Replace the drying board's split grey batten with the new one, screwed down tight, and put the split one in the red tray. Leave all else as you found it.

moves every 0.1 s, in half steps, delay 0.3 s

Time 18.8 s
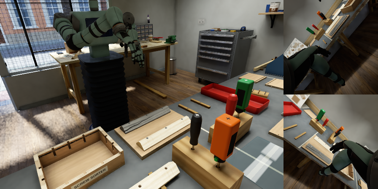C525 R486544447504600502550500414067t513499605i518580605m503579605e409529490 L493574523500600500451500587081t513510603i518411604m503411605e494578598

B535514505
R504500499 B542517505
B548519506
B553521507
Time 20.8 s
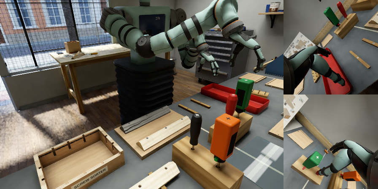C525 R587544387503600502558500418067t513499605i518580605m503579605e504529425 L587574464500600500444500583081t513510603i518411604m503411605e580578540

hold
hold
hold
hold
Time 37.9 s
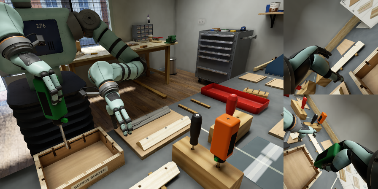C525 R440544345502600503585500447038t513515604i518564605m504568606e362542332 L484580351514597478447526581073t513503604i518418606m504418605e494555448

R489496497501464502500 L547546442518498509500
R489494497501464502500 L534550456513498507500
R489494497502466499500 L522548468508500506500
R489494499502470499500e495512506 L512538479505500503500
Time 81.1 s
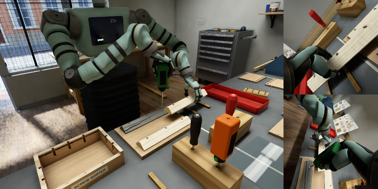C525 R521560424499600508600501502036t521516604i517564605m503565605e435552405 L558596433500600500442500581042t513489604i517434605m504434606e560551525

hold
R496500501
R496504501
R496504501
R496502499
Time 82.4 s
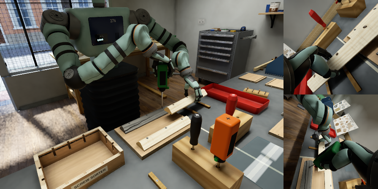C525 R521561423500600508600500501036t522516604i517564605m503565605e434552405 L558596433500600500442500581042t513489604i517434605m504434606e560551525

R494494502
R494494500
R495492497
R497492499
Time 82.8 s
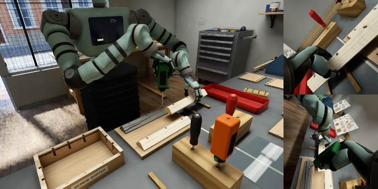C525 R521561424499600508600501502036t522516604i517564605m503565605e435552405 L558596433500600500442500581042t513489604i517434605m504434606e560551525

R501492502t498524493
R497492505
R493492504
R494492500 Lt503470493m500512497
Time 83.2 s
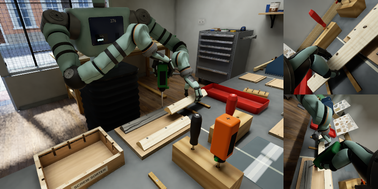C525 R521561423500600508600500502036t522516604i517564605m503565605e435552405 L558596433500600500442500581042t513489604i517434605m504434606e560551525

R497492497
hold
R498492501
hold
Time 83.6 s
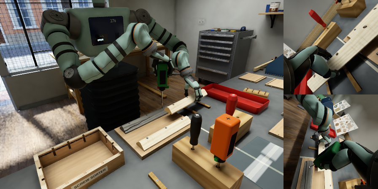C525 R520560424500600508600500502036t521516604i517564605m503565605e434551404 L558596433500600500442500581042t513489604i517434605m504434606e560551525

R497494503
hold
hold
R496502501
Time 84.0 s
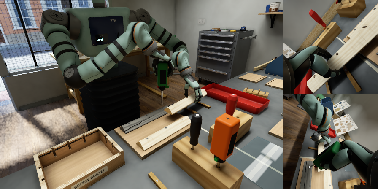C525 R521559423499600509600501502036t521516604i517564605m503565605e435551404 L558596433500600500442500581042t513489605i517434605m503434606e560551525

R496508501
R498510501
R498510501
R496508499
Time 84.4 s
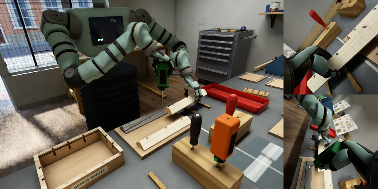C525 R521560424499600508600500502036t521516604i517564605m503565605e435551404 L558596433500600500442500581042t513489605i517434605m503434606e560551525

hold
hold
R498504501
R498496501
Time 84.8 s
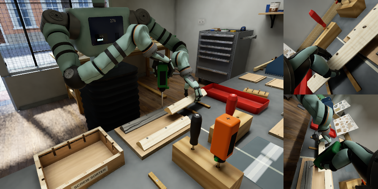C525 R520561424500600508600500502036t522516604i517564605m503565605e434552405 L558596433500600500442500581042t513489605i517434605m503434606e560551525

R497488503
R497488503
hold
Lt501470492i500519496
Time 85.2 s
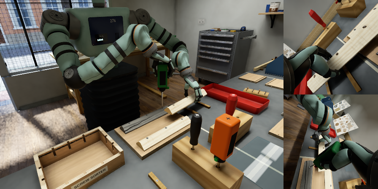C525 R521561424500600508600500501036t522516604i517564605m503565605e434552405 L558596433500600500442500581042t513489605i517434605m503434606e560551525

hold
hold
R496494501
R496492501
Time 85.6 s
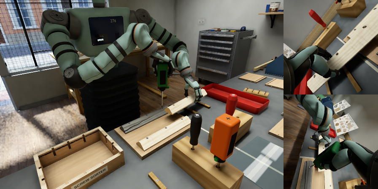C525 R521560424499600508600501502036t521516604i517564605m503565605e435551404 L558596433500600500442500581042t513489605i517434605m503434606e560551525

hold
R496492501t497524494
R496492501
R497490499
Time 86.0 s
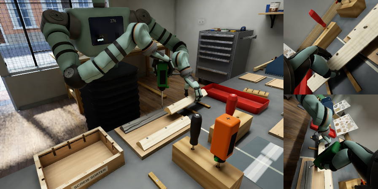C525 R521560424499600508600500502036t521516604i517564605m503565605e435551404 L558596433500600500442500581042t512489605i518434605m504434606e560551525

hold
R496492501
R496492501
R496492501
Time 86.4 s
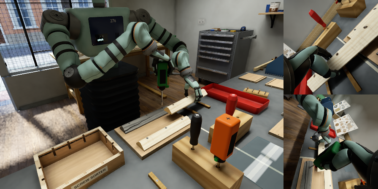C525 R521559424499600508600500502036t520516604i517564605m503565605e435551404 L558596433500600500442500581042t512489605i518434605m504434606e560551525

R496492501
Rt499525493
hold
hold
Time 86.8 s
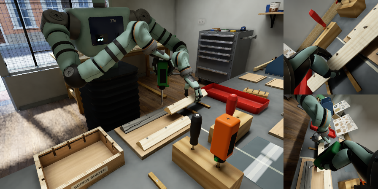C525 R520558424499600508600500502036t520516604i517564605m503565605e435550404 L558596433500600500442500581042t512489605i518434605m504434606e560551525

R498500501
R498504501
R498506501
R498508501
R496510501
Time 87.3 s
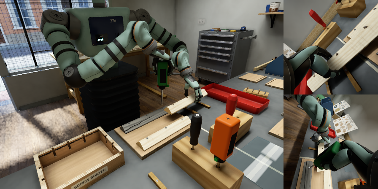C525 R521559424499600508600501502036t520516604i517564605m503565605e435551404 L558596433500600500442500581042t512489605i518434605m504434606e560551525

R496512501
Re497512509
hold
R496506501
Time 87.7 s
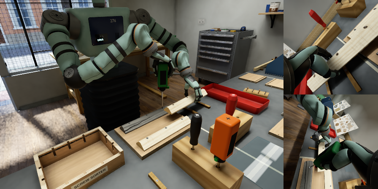C525 R521561424500600508600500502036t521516604i517564605m503565605e434552405 L558596433500600500442500581042t512489605i518434605m504434606e560551525

R497504503
R497488503
R497474503
R497474503
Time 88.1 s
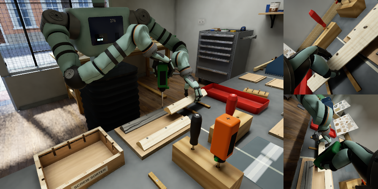C525 R521561424500600508600500501036t521516604i517564605m503565605e434552405 L558596433500600500442500581042t512489605i518434605m504434606e560551525

hold
hold
hold
R497500499
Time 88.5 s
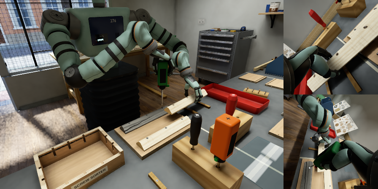C525 R521558424499600508600501501036t521516604i517564605m503565605e436550404 L558596433500600500442500581042t512489605i518434605m504434606e560551525

R499506496
R497510497
R496512499
R496514501
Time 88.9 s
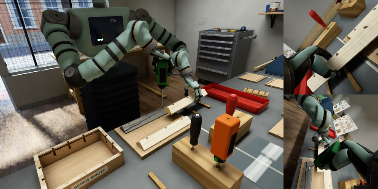C525 R521558424499600508600500502036t521516604i517564605m503565605e435550404 L558596433500600500442500581042t512489605i518434605m504434606e560551525

R496518501 Lt503470492m500512496
hold
R497514499t495524493
hold
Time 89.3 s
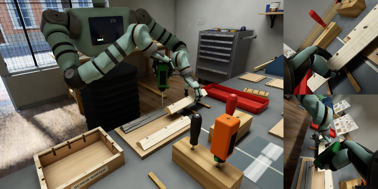C525 R521561424500600509600500502036t521516604i517564605m503565605e434552405 L558596433500600500442500581042t512489605i518434605m504434606e560551525

R497508499
R497474503
R497440505
R497446505500498500500e517474488
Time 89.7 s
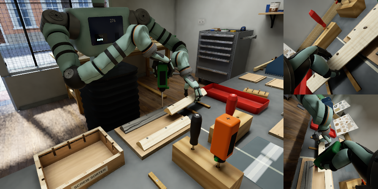C525 R521561424500600508600500501036t521516604i516564605m503565604e434552405 L558596433500600500442500581042t513489605i518434605m503434605e560551525

R495474504
Rt500525493
R496494501
hold
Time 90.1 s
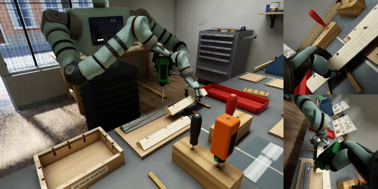C525 R521553424499600509600501502037t518516604i517564605m503566605e437548403 L558596433500600500442500581042t513489605i518434605m503434605e560551525

hold
hold
R497510499
R497522497
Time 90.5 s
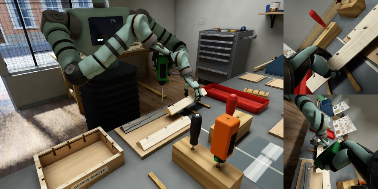C525 R521553424499600508600501502037t518516604i517564605m503566605e437547403 L558596433500600500442500581042t513489605i518434605m503434605e560551525

R495524497t501525493
R496518499
R496508501
hold
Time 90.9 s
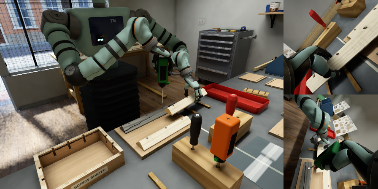C525 R521557424499600508600501502037t518516604i517564605m503566605e436550404 L558596433500600500442500581042t513489605i518434605m503434605e560551525

hold
hold
hold
hold
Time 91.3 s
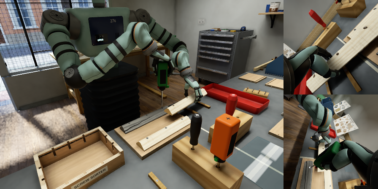C525 R521559424499600508600501502037t519516604i517564605m503565605e435551404 L558596433500600500442500581042t513489605i518434605m503434605e560551525

hold
hold
Rt501525493
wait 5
Lt501470492m500512497
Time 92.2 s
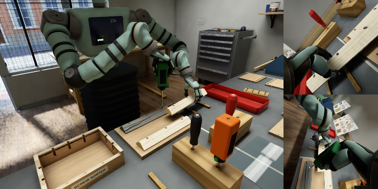C525 R521559424499600508600501502036t520516604i517564605m503565605e435551404 L558596433500600500442500581042t513489605i518434605m503434605e560551525

R498496501
R498498501
R498500501
R498502501
R496500501
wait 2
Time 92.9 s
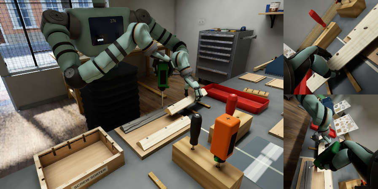C525 R521560424499600508600501502036t521516604i517564605m503565605e435551405 L558596433500600500442500581042t512489605i518434605m503434605e560551525

hold
hold
R496498501
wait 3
R496496501
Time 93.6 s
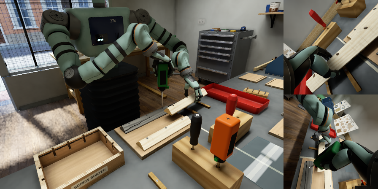C525 R521560424499600508600500502036t521516604i517564605m503565605e435552405 L558596433500600500442500581042t512489605i518434605m503434605e560551525

R497494503
hold
R496492501
hold
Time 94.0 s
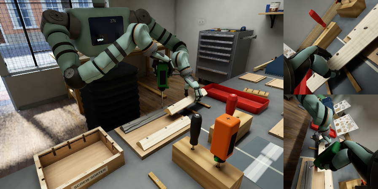C525 R521560424499600508600501502036t521516604i517564605m503565605e435552405 L558596433500600500442500581042t512489605i518434605m503434605e560551525

R496492501
hold
R498494501
hold
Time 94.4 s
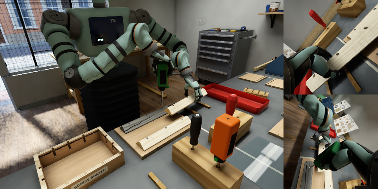C525 R521560424499600508600501502036t521516604i517564605m503565605e435551405 L558596433500600500442500581042t512489605i518434605m503434605e560551525

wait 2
R497498499
R497502499
R498504501
R496506501
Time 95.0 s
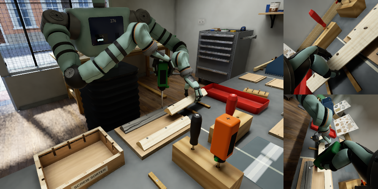C525 R521560424499600508600501502036t521516604i517564605m503565605e435551405 L558596433500600500442500581042t512489605i518434605m503434605e560551525

R496510501
hold
R497510499
hold
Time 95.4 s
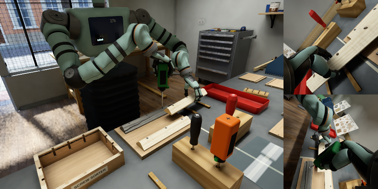C525 R521561424500600508600500502036t521516604i517564605m503565605e435552405 L558596433500600500442500581042t512489605i518434605m503434605e560551525

R498504501
R496494501
R496486501
R496486501
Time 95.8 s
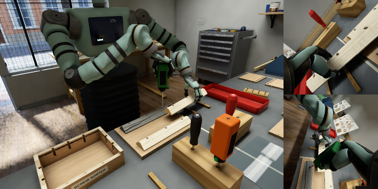C525 R521561424500600508600500502036t522516604i517564605m503564604e435552405 L558596433500600500442500581042t512489605i518434605m503434605e560551525

R496488501
hold
hold
R496498501
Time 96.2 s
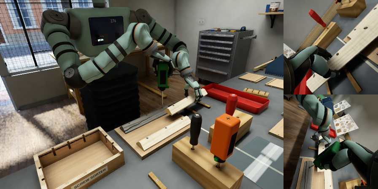C525 R521560424499600508600501502036t521516604i517564605m503565605e435551404 L558596433500600500442500581042t512489605i518434605m503434605e560551525

R498500501
R498500501 Lm501511498
R496500501500498500500
R496498501500484500500
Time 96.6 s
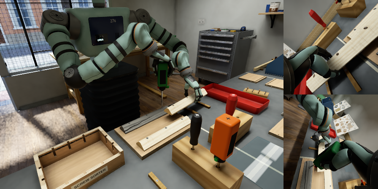C525 R521560424499600508600501502036t521516604i517564605m503565605e435551404 L558596433500600500442500581042t512489605i518434605m503434605e560551525

R498496501499470498500e505500503
R498496501499466498500
R499496503500464500500
R499496503500464500500
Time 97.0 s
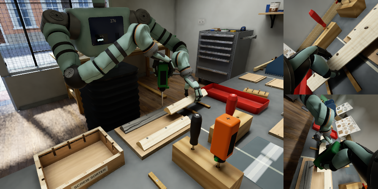C525 R521561424499600508599500514036t521516604i517564605m503565605e435551405 L558596433500600500442500581042t512489605i518434605m504434606e560551525

R499496503500464500500e509478489
R498496501500464500500e509470482
R498494501502464499500
R499494503502464499500
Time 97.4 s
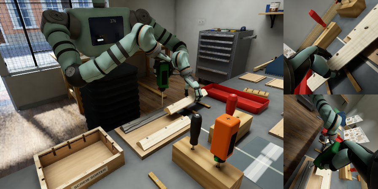C525 R521561424497600507591500541036t521516604i517564605m503565605e437548403 L558596433500600500442500581042t512489605i518434605m504434606e560551525

R499496503500464500500
R499496503500464500500e519474494
R499496503500464500500e518466490
R498494501500466500500 Lt504470492i499519496m500512497
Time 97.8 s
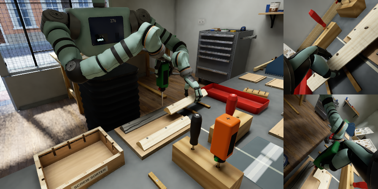C525 R522561424495600506577500564036t521516604i517564605m503565605e440544402 L558596433500600500442500581042t512489605i518434605m504434606e560551525

R499494503500468500500
R497496503500480500500
hold
hold
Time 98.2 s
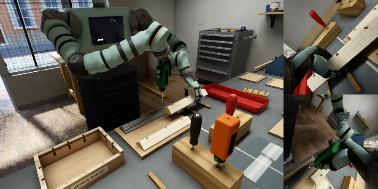C525 R522561425493600505557500582036t521516604i517564605m503565605e444538401 L558596433500600500442500581042t513489605i518434605m504434605e560551525

R496494501500484500500
R499494503500470500500
R499494503500464500500
R499494503500464500500
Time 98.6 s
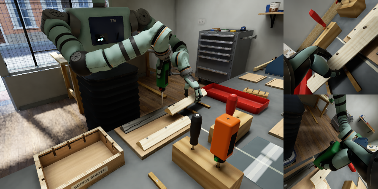C525 R522561425493600504550500587036t521516604i517564605m503565605e446537402 L558596433500600500442500581042t513489605i517434605m504434605e560551525

R497494503500464500500
R495494504500464500500
R497494503500464500500
R497492503498464501500
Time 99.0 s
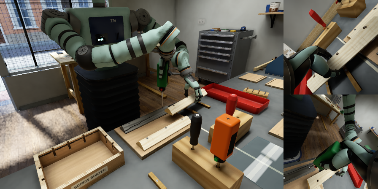C525 R522561425492600502528500596036t521516604i517564605m503565605e450533403 L558596433500600500442500581042t513489605i517434605m504434605e560551525

R497492505500464500500
R497492503500468500500
R495492504500480500500 Lt501470492
hold
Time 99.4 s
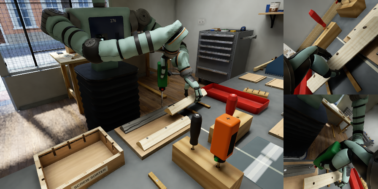C525 R522560425492600500496500600036t521516604i517564605m503565605e458526408 L558596433500600500442500581042t513489605i517434605m504434605e560551525

Rt498524493
hold
hold
R496494501
